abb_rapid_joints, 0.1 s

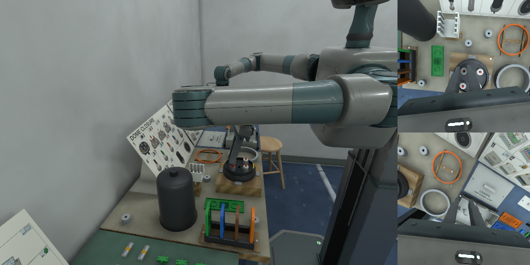R joints 90 59 -94 122 -93 87 44, 504 -304 168, 0 0 -100, 34 -94 0, 30. L joints 90 15 -104 133 -110 89 -46, 424 24 132, 24 5 -97, 23 -97 0, 21. Torso joints 739. Base. Camera 373 785 601, 22 -88 -41, -97 -22 -4
T_ROB_R: MoveAbsJ [89.6,58.7,-93.7,122.2,-92.7,86.5,43.9], vmax, fine, tool0;
T_ROB_R: g_MoveTo 29.8;
T_ROB_L: MoveAbsJ [90.3,14.5,-103.7,133.2,-109.9,89.5,-46.4], vmax, fine, tool0;
T_ROB_L: g_MoveTo 20.6;
Set_torso [738.6];
Set_base [0.0,0.0,0.0];

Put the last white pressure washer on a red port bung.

T_ROB_L: MoveAbsJ [90.0,14.4,-103.9,133.2,-110.3,89.5,-46.2], vmax, fine, tool0;
T_ROB_L: g_MoveTo 9.5;
